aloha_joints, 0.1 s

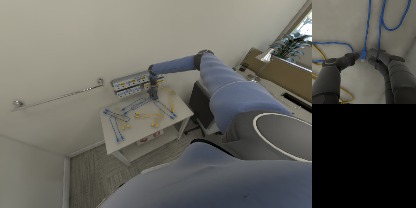R joints 77 39 -108 71 -62 -2 114, 850 -380 28, 0 0 -100, 99 16 0, 23, tips 0 -23 176, 15 22 178, -15 22 178. Torso joints 880. Base. Head -27 51. Camera 127 -42 910, 56 -28 -78, -45 -89 0
[1.343, 0.679, -1.879, 1.242, -1.086, -0.032, 1.993, 0.15, 0.000, -0.023, 0.176, 0.015, 0.022, 0.178, -0.015, 0.022, 0.178, 0.880, 0.000, 0.000, 0.000, -0.470, 0.889]

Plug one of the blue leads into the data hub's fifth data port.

[1.337, 0.674, -1.879, 1.232, -1.082, -0.031, 1.989, 0.15, 0.000, -0.023, 0.176, 0.015, 0.022, 0.178, -0.015, 0.021, 0.178, 0.881, 0.000, 0.000, -0.001, -0.469, 0.889]
